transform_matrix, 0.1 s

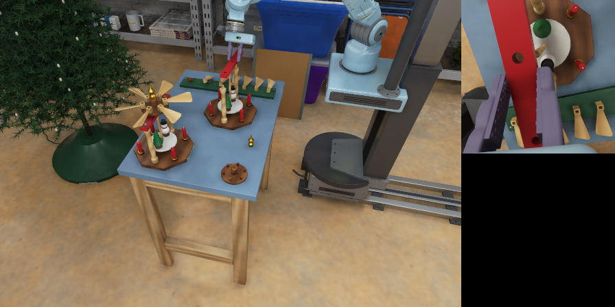R 557 382 1004, 2 47 -88, 100 -5 0, 25. Base. Camera 261 1422 1580, 20 -68 -71, -96 -27 -2
matrix: 0.046 0.999 0.021 0.557 0.882 -0.051 0.468 0.382 0.469 -0.003 -0.883 1.004; gripper: 0.025
base: 0.000 0.000 0.000

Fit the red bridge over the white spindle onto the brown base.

matrix: 0.040 0.999 0.021 0.569 0.882 -0.045 0.469 0.380 0.470 0.000 -0.883 0.999; gripper: 0.000
